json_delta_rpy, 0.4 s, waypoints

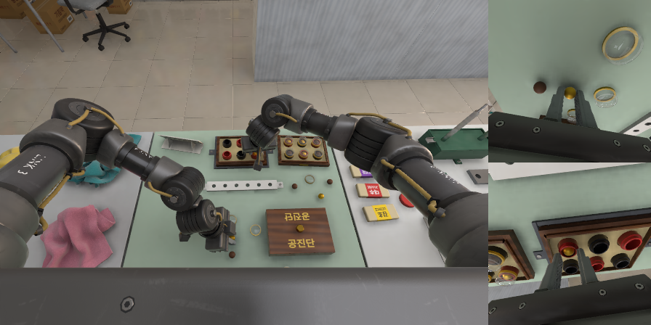R 593 -42 45, 34 5 -94, -16 99 0, 26. L 286 38 19, -1 -35 -94, 100 -1 0, 19. Base. Head 0 58. Camera 119 0 721, 53 0 -85, 0 -100 0

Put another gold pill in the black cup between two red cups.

{"right": {"position": {"x": -32.4, "y": -33.5, "z": 9.7}, "rotation": {"roll": 0.0, "pitch": 0.1, "yaw": 1.8}}, "left": {"position": {"x": 27.4, "y": -2.4, "z": 33.9}, "rotation": {"roll": -0.1, "pitch": -0.4, "yaw": 1.0}, "grip": 0.16}}
